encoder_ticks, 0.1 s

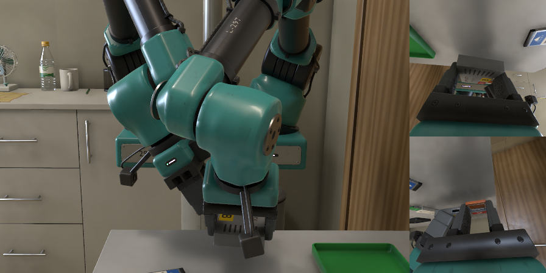R joints -15 49 103 31 23 -98, 582 -3 72, 6 55 -83, -99 11 0, 33. L joints -17 67 67 -10 82 -159, 663 46 67, -50 4 -86, -11 -99 2, 69. Camera 1297 6 345, -97 -2 -23, -2 100 1
1872,2609,3225,2405,2314,936,33,1854,2813,2809,1936,2981,237,69

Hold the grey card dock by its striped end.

1867,2614,3219,2414,2314,933,1,1854,2813,2808,1944,2979,244,59
